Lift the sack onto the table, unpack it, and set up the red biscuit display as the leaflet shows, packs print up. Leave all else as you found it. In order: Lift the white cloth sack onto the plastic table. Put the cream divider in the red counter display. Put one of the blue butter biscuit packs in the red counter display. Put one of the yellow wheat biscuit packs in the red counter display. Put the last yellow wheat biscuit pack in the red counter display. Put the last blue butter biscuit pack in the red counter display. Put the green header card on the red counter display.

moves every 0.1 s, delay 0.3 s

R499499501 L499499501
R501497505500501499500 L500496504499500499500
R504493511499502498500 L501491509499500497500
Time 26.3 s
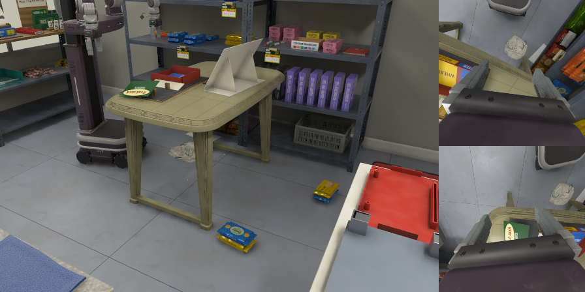C526 R322605758500600501519499598094e308488793 L386606890499600500518500598094e352490908

R508486523498503497500 L502483518498499495500
R513479534498505495500 L504474528496498492500
R516474542498506493500 L505468534496498489500
R518473545498507492500 L504465537497498487500
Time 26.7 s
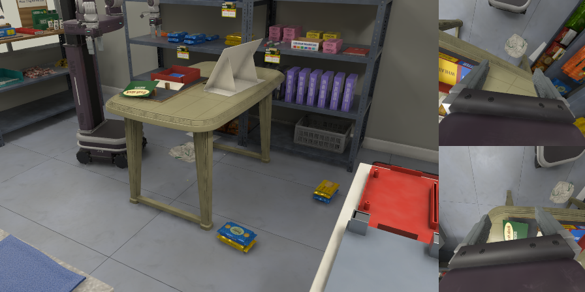C526 R324603761501600500521500598094e308487795 L386603893502600499518500598094e351488910

R518473545498507492500 L502465537497497486500
R518472545498507492500 L502465537498497486500
R518472546499507492500 L502466537500497485500
R519472546499507492500 L501468536500496485500
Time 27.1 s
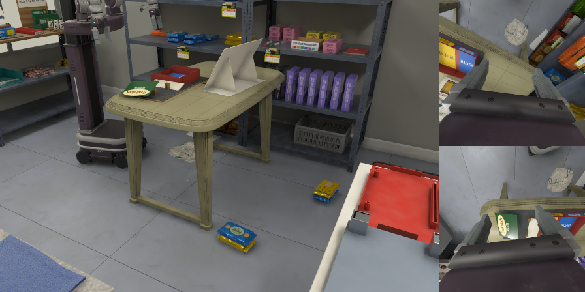C526 R331593779511599495530502595094e305477811 L388590907520598494516503599094e340478921

R519473544499506493500 L500474530501496488500
R518474542499506493500 L500482522501497491500
R515478535499505494500 L500490513501499495500
R511485525500503495500
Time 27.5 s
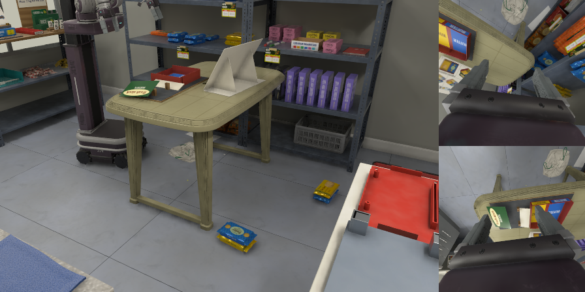C526 R339581798521597489541502591094e297470831 L388576922541591493511502599094e322471931

R507492514501502497500
hold
R501499502
hold
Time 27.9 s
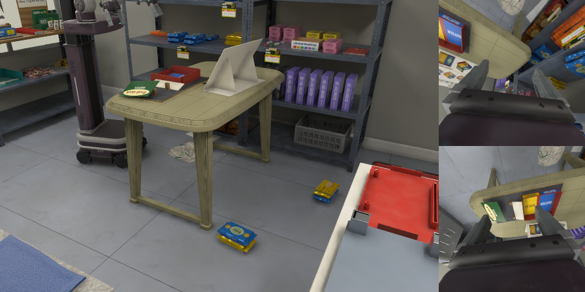C526 R344573811527595485547501588094e286467841 L388572926547588495510500600094e315470932

hold
hold
hold
R500502500 L500502500
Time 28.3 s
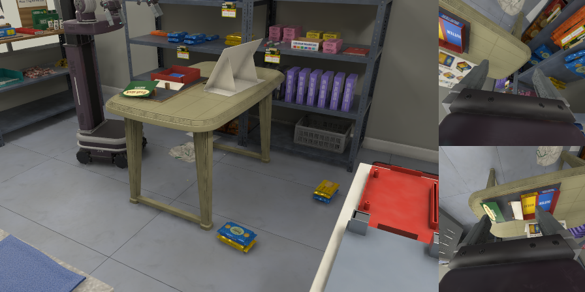C526 R344573811527595485547500588094e285467842 L388572926546588495510500600094e315470932

R500506500e501506500 L500505500e500506500
R500510500e499511500 L500509500e499511500
R500513500e498515501 L500513500e498515500
R500516500e499517500 L500517500e500518500
R500521500e501519499 L500521500e502520500
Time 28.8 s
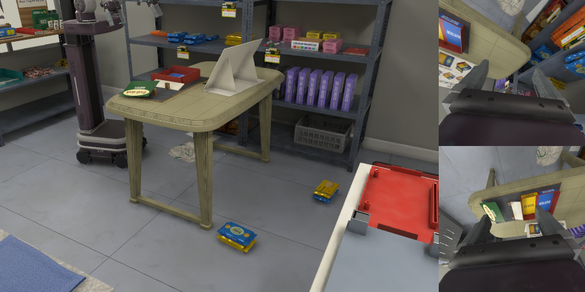C526 R344574812527595486547500588094e286468841 L388573926546588495510500600094e315471932

R500524500e504520498 L499524500e504521500
R500523500e503520498 L500523500e503520500
R499521500e501520499 L500521500e501520500
R499519500e500520500 L500519501e500520500
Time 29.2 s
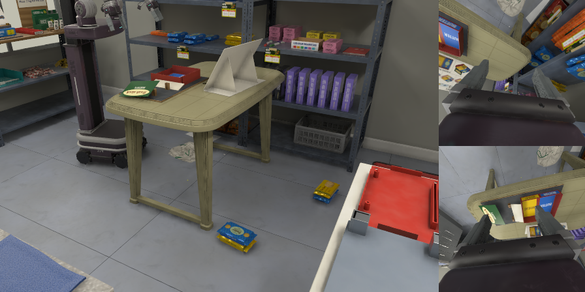C526 R344582811527595486547500588094e286476841 L388581926546588495510500600094e316478932

R500519500e500520500 L499519501e500520500
R500518500e499520500 L499518500e499519500
R500519500e500519500 L500519500e500520500
R500519500e500519500 L500519500e500519500
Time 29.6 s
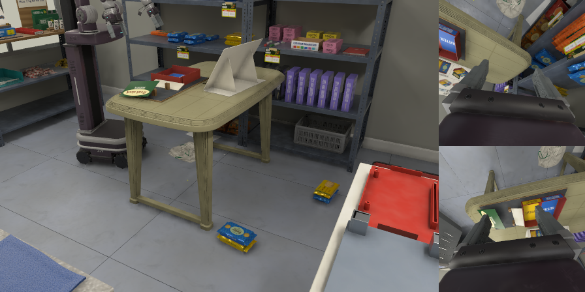C526 R344591811527595486547500588094e287484841 L388591926546588495510500600094e316487932

R500519500e499520501 L500518500e499520500
R499519500e499520500 L500519500e499520500
R499519500e500520500 L500520500e500520500
R500519500e500520500 L500519500e500520500
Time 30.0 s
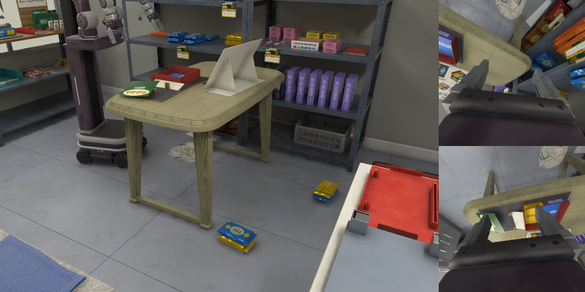C526 R344600811527595486547500588094e287493841 L388600926546588495510500600094e317496932

R500519500e499520500 L500519500e499519500
R500520501e501520500 L499520500e500520500
R500520501e501520500 L499520500e500520500
R500519500e500520500 L500519500e500520500
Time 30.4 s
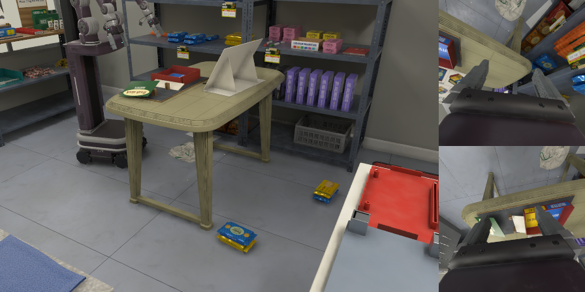C526 R344609811527595486547500588094e287502841 L388608926546588495510500600094e316504932

R499518500e499520501 L500518500e499519500
R499518500e499519501 L500518501e499519500
R500519500e501519500 L500519501e500519500
R500519500e501519500 L500519500e500519500
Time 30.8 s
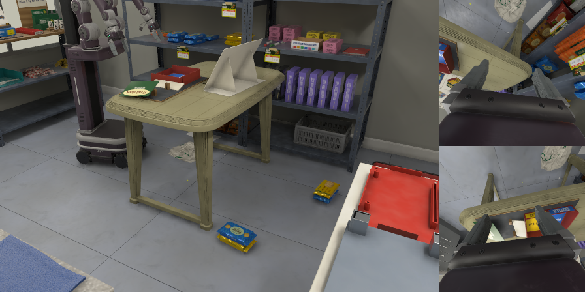C526 R344618812527595486547500588094e287511841 L388617926546588495510500600094e316513932

R500518500e499520500 L499518500e499519500
R500518500e499519501 L499518500e499519500
R499519500e500520500 L500519500e500520500
R500520500e501520500 L500520500e501520500
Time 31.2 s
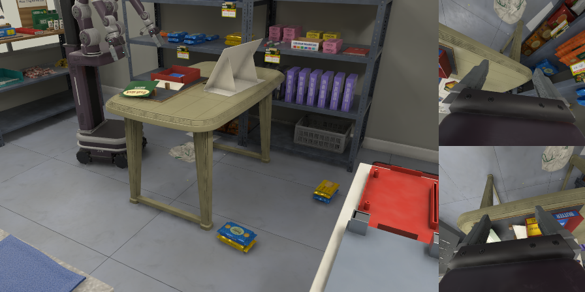C526 R344626812527595486547500588094e287519841 L388626926546588495510500600094e316522932

R500519500e500520500 L500519500e500519500
R500518500e499519500 L500518500e500519500
R499519500e500519500 L500519500e500519500
R500519500e500519500 L499519500e500519500
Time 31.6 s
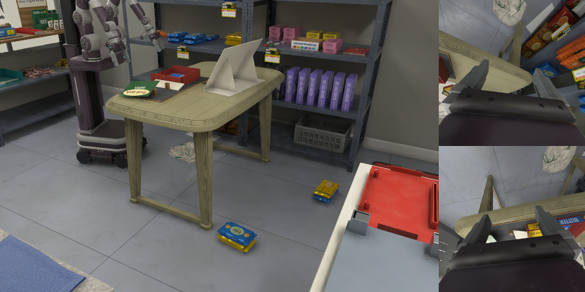C526 R344635811527595486547500588094e287528841 L388634926546588495510500600094e316530932

R500518500e499519500 L500518500e499519500
R500517500e498519501 L500517500e498519500
R500514500e495519502 L500514500e495518500
R500509500e495515502 L500509500e495514500
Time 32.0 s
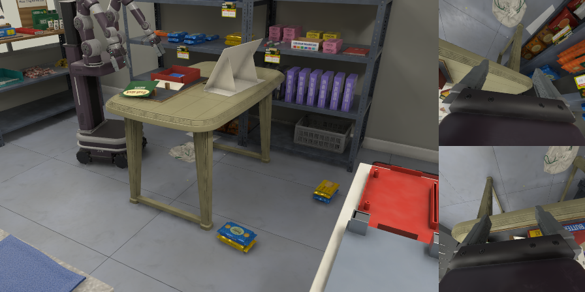C526 R344643811527595486547500588094e287536841 L388642926546588495510500600094e316539932

R499506501e498508501 L500506500e498508500
hold
hold
hold
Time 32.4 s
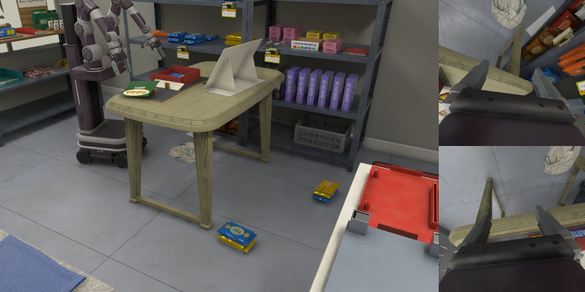C526 R344649811527595486547500588094e285544842 L388649926547588495510500600094e315546932

R500501500 L499501500
R500504500e500505500 L499504500e500504500
R500508500e500509500 L500508500e500509500
R500512500e499513500 L500513501e500513500
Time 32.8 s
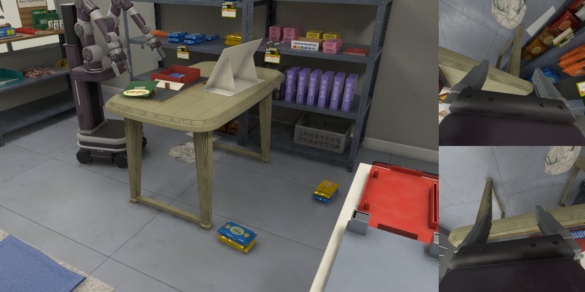C526 R344650812527595486547500588094e285544842 L388649926547588495510500600094e315547932

R500516500e500516500 L500516501e500516500
R500520500e501519499 L500519500e501518500
R500523500e503519498 L500522500e503520499
R500523500e504520498 L500524500e504521499
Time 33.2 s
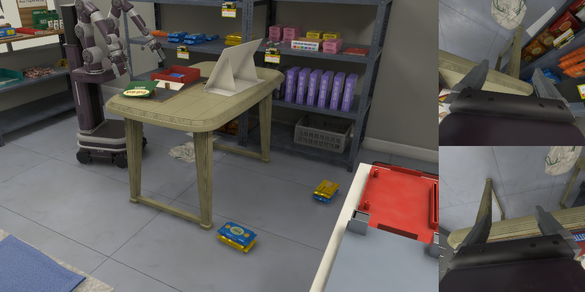C526 R344653812527595486547500588094e286548842 L388653926546588495510500600094e315550932

R499521500e502519499 L500522500e503520500
R499519500e500519500 L500518500e500519500
R500518500e499519500 L500517500e499519500
R500519500e500520500 L500519500e500520500
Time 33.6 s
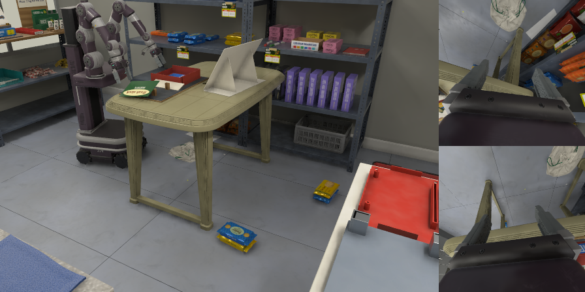C526 R344663812527595486547500588094e287556841 L388663926546588495510500600094e316559932

R500518500e499519500 L499519500e499519500
R500519500e500519500 L499520500e500519500
R500519500e500519500 L500519500e500519500
R500519500e500519500 L500518500e500519500
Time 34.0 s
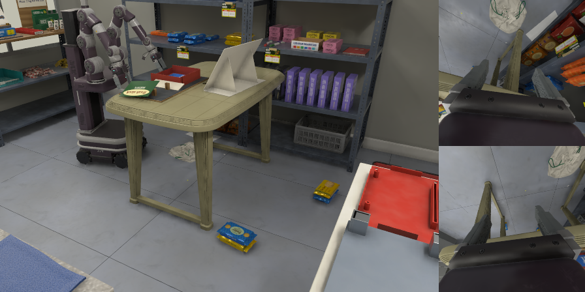C526 R344671812527595486547500588094e287565841 L388671926546588495510500600094e316567932

R500518500e500519500 L500518500e500519500
R500518500e500519500 L500519500e500519500
R499519500e500519500 L500518500e500519500
R499519500e500519500 L500518500e500519500
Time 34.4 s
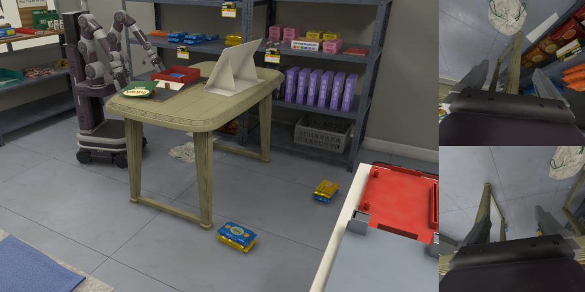C526 R344680811527595486547500588094e287573841 L388679926546588495510500600094e316576932

R500518500e500519500 L500519500e500519500
R500518500e500519500 L500519500e500519500
R500519500e500519500 L499519501e500519500
R500519500e500519500 L499519501e500519500
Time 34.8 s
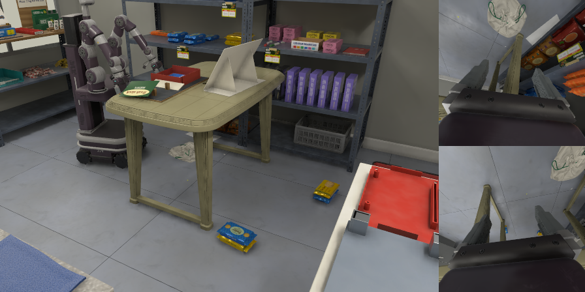C526 R344688811527595486547500588094e287581841 L388688926546588495510500600094e316584932

R500518500e499519500 L500518500e500519500
R500518500e499519501 L500518500e499519500
R500519500e500519500 L500519500e500519500
R500519500e500519500 L500518500e500519500
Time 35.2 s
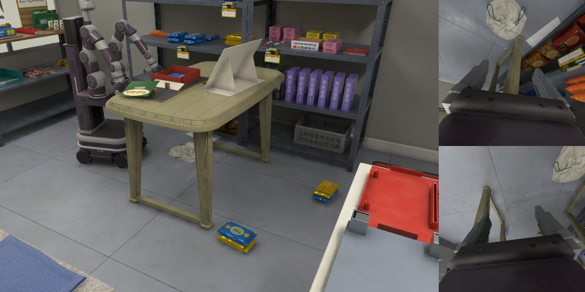C526 R344697811527595486547500588094e287590841 L388696926546588495510500600094e316592932

R500519500e500519500 L500519500e500519500
R500517500e499519501 L500517500e499519500
R499519501e500519500 L500519500e500519500
R499519500e500519500 L500519500e500519500
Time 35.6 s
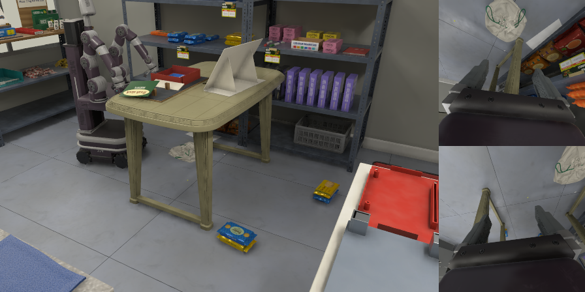C526 R344705811527595486547500588094e287598841 L388705926546588495510500600094e316601932

R500519500e500519500 L500519500e500519500
R500517500e499519500 L500517500e499519500
R500518500e499519500 L499518500e499519500
R500519500e500519500 L499519500e500519500
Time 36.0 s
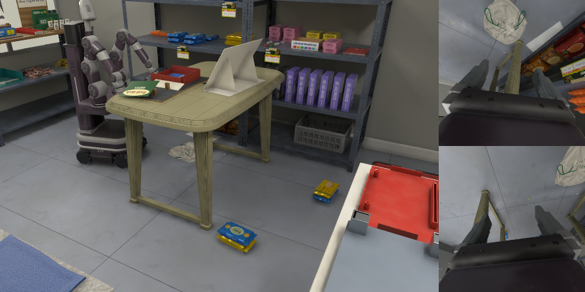C526 R344714811527595486547500588094e287607841 L388713926546588495510500600094e316609932

R500518500e499519500 L500518500e500519500
R500514500e496518502 L500514500e497518500
R500510500e495516503 L500510500e495515500
R500506500e497510502 L500506500e497510500
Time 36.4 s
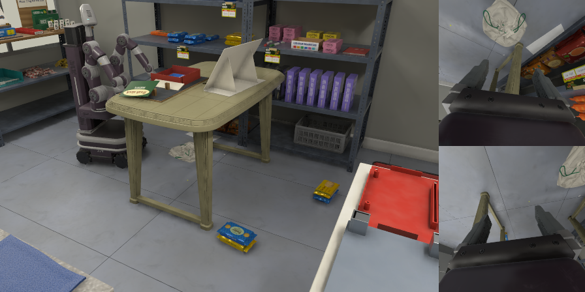C526 R344722811527595486547500588094e287615841 L388721926546588495510500600094e316617932

R500503500 L500503500
hold
hold
hold
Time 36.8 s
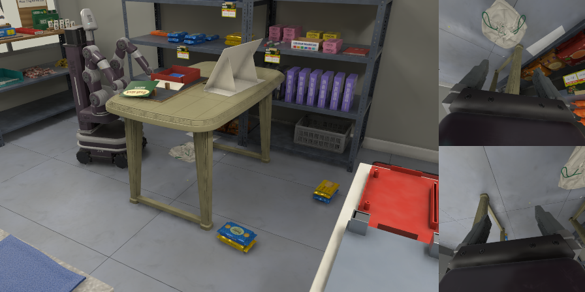C526 R344727811527595486547500588094e285622842 L388726926547588495510500600094e315624932

L504507498500500501500
L510516496501500503500
L518529492501501506500
L525538488501502507500
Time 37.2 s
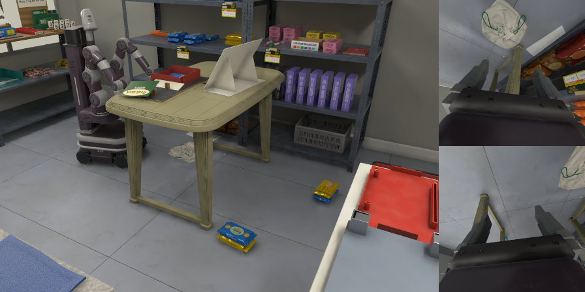C526 R344727811527595486547500588094e285622842 L388726926546588495510500600094e315624932

L528545487501502507500
L527549486501502506500
L526551486500502505500
L525552486500502504500
